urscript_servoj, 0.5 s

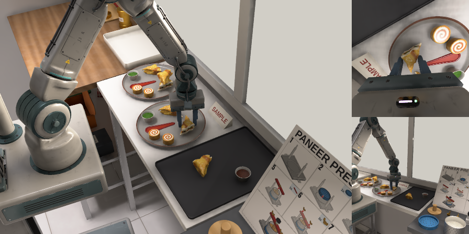R joints -22 36 -20 120 25 28 88, 491 43 891, 0 0 -100, -97 24 0, 40. Torso joints 568. Base. Camera 136 -875 1768, 24 72 -65, 93 -36 -5
servoj([-0.3905, 0.6251, -0.3508, 2.0900, 0.4358, 0.4959, 1.5282])
rq_move(161)
set_torso([0.568])
set_base([0.000, 0.000, 0.0000])

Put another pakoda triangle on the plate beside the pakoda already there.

servoj([-0.3864, 0.6307, -0.3480, 2.0902, 0.4426, 0.4893, 1.5290])
rq_move(122)
set_base([0.000, 0.000, 0.0002])
